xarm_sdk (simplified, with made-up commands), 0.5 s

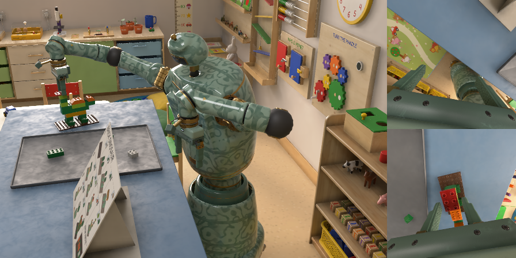R 520 -535 174, 0 0 -100, -8 -100 0, 45. L 393 299 163, 0 0 -100, 0 -100 0, 110. Base. Camera 1141 1390 893, -52 -74 -43, -82 58 0
right.set_servo_cartesian([519.8, -534.7, 174.5, 180.0, 0.1, -4.5])
right.set_gripper_position(347)
left.set_servo_cartesian([392.9, 299.4, 163.5, 180.0, 0.0, 0.0])
left.set_gripper_position(850)
base.move(0.0, 0.0, 0.0)

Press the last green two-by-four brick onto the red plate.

right.set_servo_cartesian([532.4, -509.2, 194.9, 180.0, 0.1, -4.7])
left.set_servo_cartesian([393.1, 299.5, 163.3, 180.0, 0.0, 0.0])
base.move(0.0, -0.1, 0.0)
